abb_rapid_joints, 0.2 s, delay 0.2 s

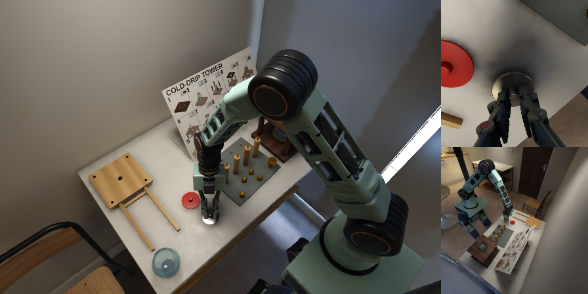R joints -18 41 -6 114 31 41 28, 389 160 37, -25 22 -94, -66 -76 0, 14. Torso joints 400. Base. Camera 79 401 914, 45 -41 -80, -67 -75 1
MoveAbsJ [-17.9,41.0,-5.9,114.3,30.9,40.9,27.6], vmax, fine, tool0;
g_MoveTo 14.4;
Set_torso [399.6];
Set_base [0.0,0.0,0.0];

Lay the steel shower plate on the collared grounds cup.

MoveAbsJ [-17.5,34.9,-8.1,115.2,28.0,46.3,28.8], vmax, fine, tool0;
g_MoveTo 9.0;
Set_base [-0.2,0.2,0.0];
